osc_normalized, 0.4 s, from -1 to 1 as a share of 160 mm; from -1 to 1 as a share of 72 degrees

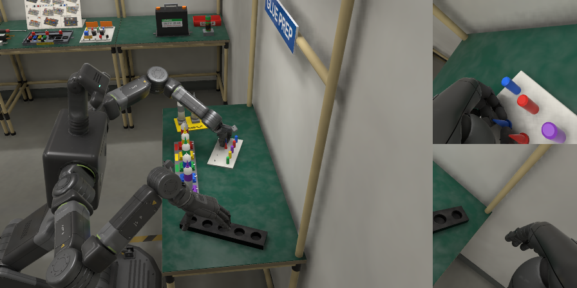R 450 -368 1022, 0 0 -100, 100 9 0, 96, tips 15 -12 123, 21 106 124, 4 106 125, -13 107 122, -28 104 102. L 604 366 756, 0 0 -100, -57 -82 0, 3, tips 17 -33 107, 19 -58 108, 6 -44 74, -10 -40 66, -21 -39 59. Base. Camera 401 -1154 1898, 8 80 -60, 99 -10 0

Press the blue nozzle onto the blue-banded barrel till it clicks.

[0.000, 0.000, 0.000, 0.000, 0.000, 0.000, -1.00, 0.000, 0.000, 0.000, 0.000, 0.000, 0.000, 0.000, 0.000, 0.000, 0.000, 0.000, 0.000, 0.000, 0.000, 0.000, -0.001, -0.001, 0.040, 0.000, 0.000, 0.000, 1.00, 0.007, -0.033, -0.021, 0.005, 0.028, -0.018, 0.001, -0.002, -0.029, 0.000, 0.001, -0.029, 0.005, -0.001, -0.022, 0.000, 0.000, 0.000]
